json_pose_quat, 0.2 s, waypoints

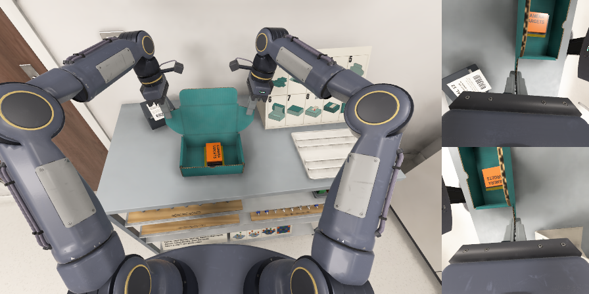R 569 -99 1029, -11 17 -98, 99 5 -10, 2. L 552 178 1028, -9 -18 -98, -99 -4 10, 2. Base. Head 0 52. Camera 49 0 1493, 61 0 -79, 0 -100 0
{"right": {"position": [0.569, -0.099, 1.029], "rotation": [0.098, -0.689, -0.718, -0.025], "gripper": 0.002}, "left": {"position": [0.552, 0.178, 1.028], "rotation": [0.097, 0.721, -0.686, 0.029], "gripper": 0.002}, "base": [0.000, 0.000, 0.000], "head": [-0.001, 0.908]}

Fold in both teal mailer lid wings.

{"right": {"position": [0.564, -0.099, 1.029], "rotation": [0.087, -0.735, -0.672, -0.027], "gripper": 0.000}, "left": {"position": [0.546, 0.178, 1.029], "rotation": [0.089, 0.768, -0.634, 0.030], "gripper": 0.000}, "head": [-0.003, 0.908]}
